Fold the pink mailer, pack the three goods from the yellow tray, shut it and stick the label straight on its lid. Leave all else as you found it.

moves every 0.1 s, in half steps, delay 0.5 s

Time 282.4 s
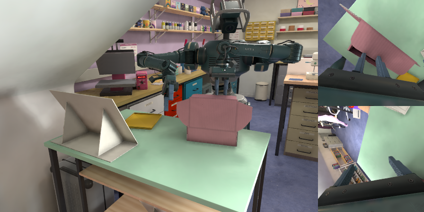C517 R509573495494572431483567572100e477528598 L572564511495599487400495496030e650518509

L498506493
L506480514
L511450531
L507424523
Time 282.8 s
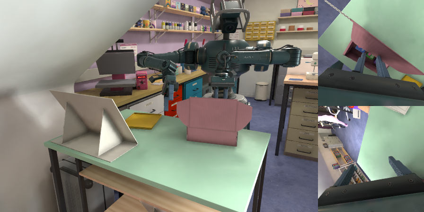C517 R509573495494572431483567572100e477528598 L571575507495599487400494496030e649522509

L505410504499498502500
L522422484495490509500
L546448466490482518540
L568474450489478522540
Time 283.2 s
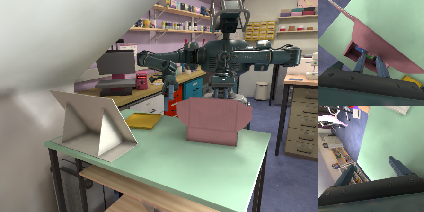C517 R509573495494572431483567572100e477527598 L571573508495599487400495496030e649522509

L578494441488476524540
L581506438488476524540e612518517
L581510436488476524540
L578512433489476522540
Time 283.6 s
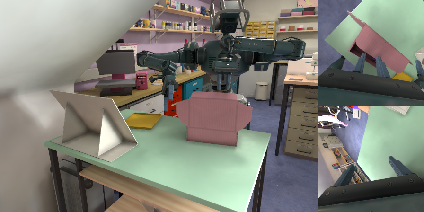C517 R509573495494572431483567572100e477527598 L575556507491598484401490491030e653514509

R501500498 L569516429489478522533
R506500495 L534528425488478524500
R513500494 L498542422488476524500
R518500491 L465552426489476522500
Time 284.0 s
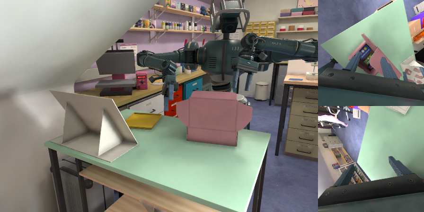C517 R509573495494572431483567572100e477527598 L592555494478593472408471476062e676517511

R522500490 L445552436488476524500e466528483
R519500493e507500485 L449542450486476523500e464526487
R514500494 L461526464487478521500
R508498496 L478512483491486514500
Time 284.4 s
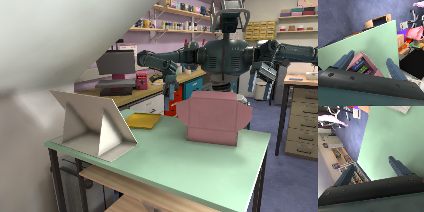C517 R510573494494572431483567572100e477527598 L603560478468586460420452463098e693523518

hold
hold
hold
hold
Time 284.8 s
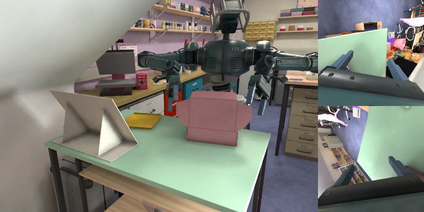C517 R514572492494572431483567572100e479528594 L594569465463576446437437455100e688530515

hold
R510498507 L492498512
R519496514 L488496524
R519496519 L492496527
R517498520 L497498529
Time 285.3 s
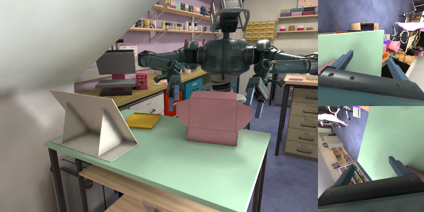C517 R515573492494572431483567572100e479527594 L592570464462573443441433454100e686533515

R519500525 L502500532
R525502533 L502500540
R539504542501500498500 L497502556
R555504545 L486502569e499500497
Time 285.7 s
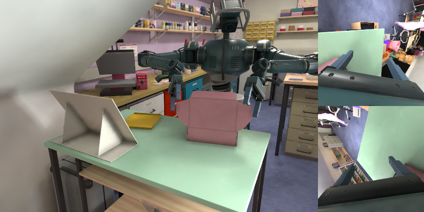C517 R517572493494572431483567572100e479527594 L591570466462573443441433455100e686533514

R566504536e507500483 L471502571e476502490
R567506521 L460502559e461506485
R562504503 L453500542e453502483
R554504494501500498490 L454502532501500503490
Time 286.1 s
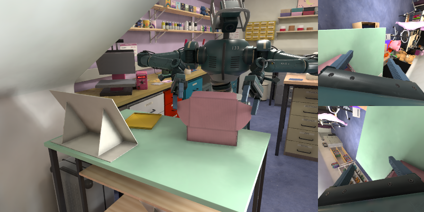C517 R521572500493572431482567572100e478527596 L592570475463573442440434455101e687533515

R536510507 L476510528
R517520524498500499481 L502520532501500503477
R511532539 L516530536
R509542543500500500481 L519540540500500500480
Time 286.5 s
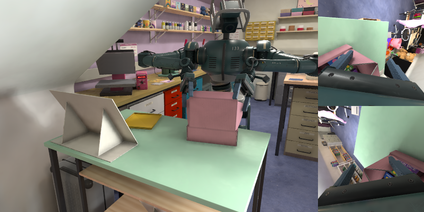C517 R533572507494572431482567572100e479527594 L587570487462573443440434455100e683534513

R509554543 L519548538
R505562537504500499490 L519554533502500501483e512526510
R502558532503500499488 L517552526e512524510
R500548527500500500504 L516546524503500499508e512530510
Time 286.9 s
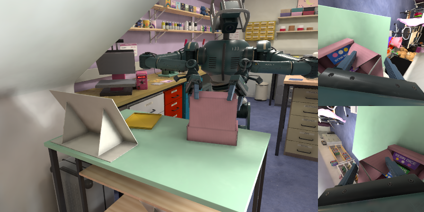C517 R541575510494572431483567572077e481529589 L583573495461573443441433455077e678535512

R488524517 L511530518512498495500
R472500510 L510518516522496490518
R454482513 L508510515527494488500
R438472518 L508506515527494488507
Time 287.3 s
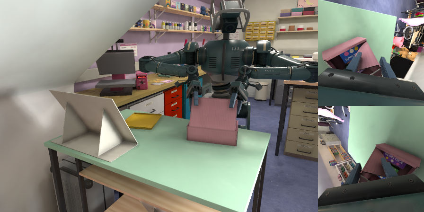C517 R542585519494572431483567572054e480535592 L587583503461573443441433454050e681541514

R419468525501506498500e471466591 L507504517527494488500
R406470531499512497500e478470602 L507504517528494486507
R401482540499514497500e486478611 L510506516528494486500
R400496544499514496500 L508504515528494486507
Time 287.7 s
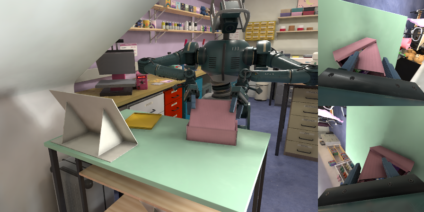C517 R540589522494572431483567572063e478537597 L589589506465579449440439448068e682544515

R403504547497516495500 L508504515528494484500
R404510551497516497478 L508502515526494483507
R405510556497516497500 L508502515526492483500
R406510558499516496500 L508500515526492483507
